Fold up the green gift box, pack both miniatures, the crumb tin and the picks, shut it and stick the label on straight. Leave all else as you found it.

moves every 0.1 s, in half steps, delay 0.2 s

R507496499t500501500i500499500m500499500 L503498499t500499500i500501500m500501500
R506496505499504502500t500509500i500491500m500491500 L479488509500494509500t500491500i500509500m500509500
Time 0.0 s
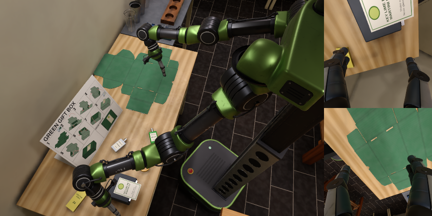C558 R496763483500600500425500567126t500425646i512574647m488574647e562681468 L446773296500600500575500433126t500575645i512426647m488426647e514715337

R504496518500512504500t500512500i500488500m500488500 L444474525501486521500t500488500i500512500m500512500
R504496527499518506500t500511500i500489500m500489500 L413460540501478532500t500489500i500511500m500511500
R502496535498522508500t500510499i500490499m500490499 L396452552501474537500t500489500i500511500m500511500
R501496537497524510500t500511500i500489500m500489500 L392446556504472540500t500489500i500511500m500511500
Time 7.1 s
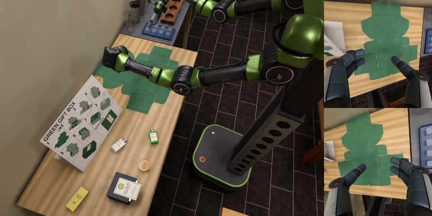C558 R490740553462592487531526591055t500464646i512536646m488536646e589696526 L451740468489593535545473585059t500539645i512462646m488462646e530697406

B502461534
B501471525
B501482515
hold
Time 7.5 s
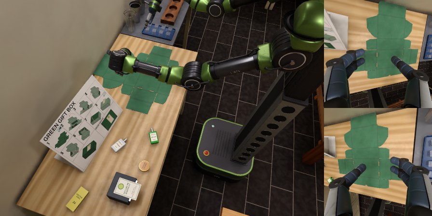C558 R483740553464592482520526594055t500464646i512536646m488536646e584696538 L454740463485593533535474590059t500539645i512462646m488462646e541697411

hold
hold
hold
hold
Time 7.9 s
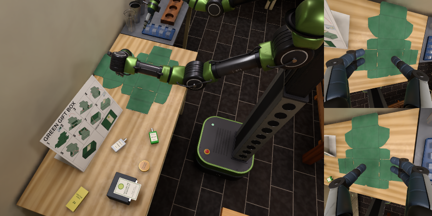C558 R481740552464592482519526595055t500464646i512536646m488536646e582697540 L454740462484593533533473590059t500539645i512462646m488462646e543697413

hold
hold
R503504499e495498502 L503504499e495498502
R502514496e495508502 L502514496e495508502
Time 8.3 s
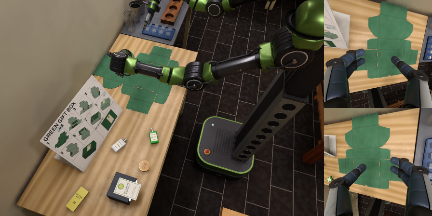C558 R481740552464592482519526595055t500464646i512536646m488536646e582696540 L454740462484593533533473590059t500539645i512462646m488462646e543697413

R503528495e495522502 L502528496e495522502
R504540497e495534502 L504540497e495534502
R503554499e495542502 L503554499e495542502
R504564500e495546502 L504564500e495548502
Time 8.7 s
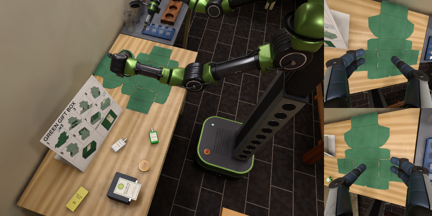C558 R481743552464592482519526595055t500464646i512536646m488536646e582698540 L454743462484593533533473590059t500539645i512462646m488462646e543699413

R503562499e495548502 L504564500e495548502
R503558499e495548502 L503558499e495548502
R504554497e495548502 L503554499e495548502
R504554497e495548502 L503552499e495548502
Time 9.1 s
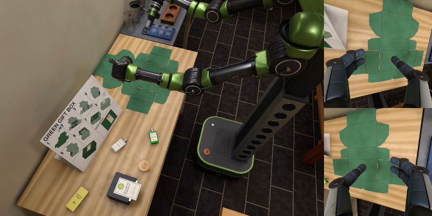C558 R481753552464592482519526595055t500464646i512536646m488536646e582707540 L454753462484593533533473590059t500539645i512462646m488462646e543707413

R504554497e495548502 L503554499e495548502
R503552499e495548502 L503552499e495548502
R503554499e495548502 L503554499e495548502
R503554499e495548502 L503554499e495548502
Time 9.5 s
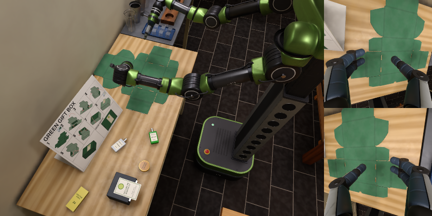C558 R481762552464592482519526595055t500464646i512536646m488536646e582716540 L454762462484593533533473590059t500539645i512462646m488462646e543716413

R503552499e495548502 L503552499e495548502
R503552499e495548502 L503552499e495550502
R503554499e495550502 L503554499e495550502
R503554499e495550502 L504554500e495552502
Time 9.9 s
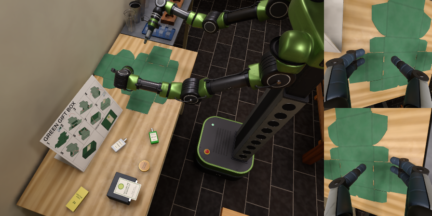C558 R481771552464592482519526595055t500464646i512536646m488536646e582725540 L454771462484593533533473590059t500539645i512462646m488462646e543725413

R503556499e495550502 L504554500e495552502
R503556499e495550502 L503556499e495552502
R504556497e495552502 L503558499e495552502
R504556497e496552503 L503556499e495552502
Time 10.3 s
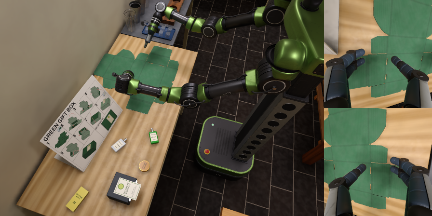C558 R481780552464592482519526595055t500464646i512536646m488536646e582734540 L454780462484593533533473590059t500539645i512462646m488462646e543734413

R504550497e496552503 L503550499e495550502
R503540499e495546502 L503540499e495546502
R503526499e495532502 L503526499e495532502
hold
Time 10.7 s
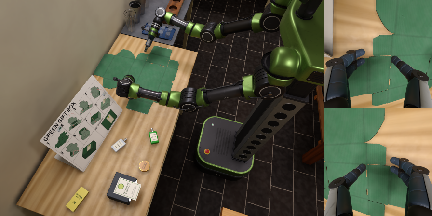C558 R481790552464592482519526595055t500464646i512536646m488536646e582744540 L454790462484593533533473590059t500539645i512462646m488462646e543744413

hold
hold
hold
R501520507 L500520504
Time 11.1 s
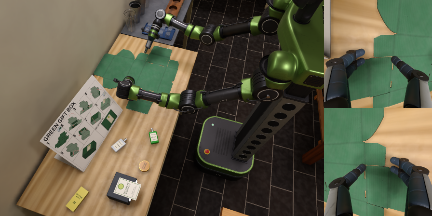C558 R481792552464592482519526595055t500464646i512536646m488536646e582748540 L454792462484593533533473590059t500539645i512462646m488462646e543749413

R498538512499502502500 L497538510500502500500
R498546512 L496548512
R498544508 L500542509
R501532503 L503532504501500503500
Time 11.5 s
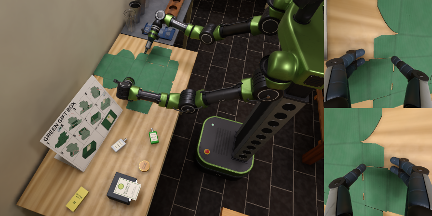C558 R481795553464592482519526595055t500464646i512536646m488536646e582748541 L453795463485593533534473590059t500539645i512462646m488462646e542748413

R502520501 L503520499
hold
L503506499500500500500
Rm500501501
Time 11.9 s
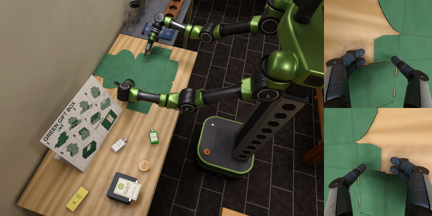C558 R480800554464591482519526595054t500464646i512536646m488535646e581746541 L453800464484593534534473590059t500539645i512462646m488463646e541747414

Lm500498501
R504504497 Lm500497501
Rm500502501
R512504495 L511502497
R525500491m500503501 L526500493m500497501
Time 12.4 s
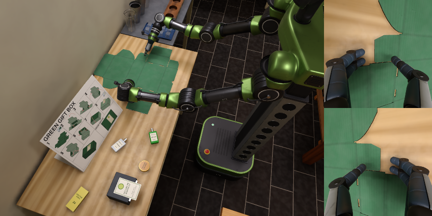C558 R480800554463591482519526595054t500464646i512536646m488534646e581746542 L453800464484593533534474590059t500539645i512462646m488464646e541746414

R542498484 L542498488m500496501
R556498480498502499500m500504502 L556498484
R566498478499502497500 L565500480m500496501
R574500475m500503501 L573500477m500497501
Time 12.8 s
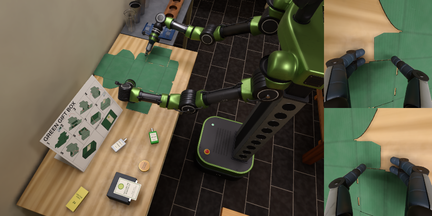C558 R483800554464591482519526595054t500464646i512536646m488534646e584750540 L455800463484593533535474590059t500539645i512462646m488463646e544750413

R581502475 L579502474
R589502472497500496500 L586502473501502498500
R594502470 L592502471
R598502468497500496500m500502500 L595502469
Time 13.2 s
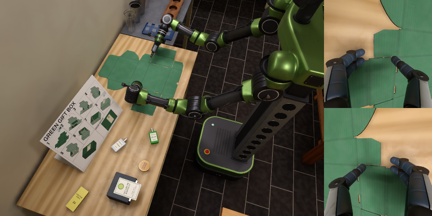C558 R493800550464592483520526594055t500464646i512536646m488536647e593762536 L466800460483593533534474590060t500539645i512462646m488461647e554762411

R601502467 L598502468m500498500
R601504467497500496500 L600502469
R598502468 L597502470m500499500
R595502469497500496500m500502499 L594502470
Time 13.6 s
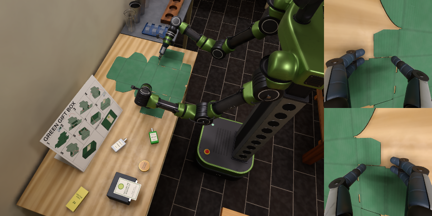C558 R508800546465592482521526594055t500464646i512536646m488536647e605772531 L480800455484593534535474590060t500539645i512462646m488461647e566772408

R590502470 L589502472
R585502472499502497500 L584502474501502498500
R576502476499502497500 L576502476
R567502479 L565502480m500499500
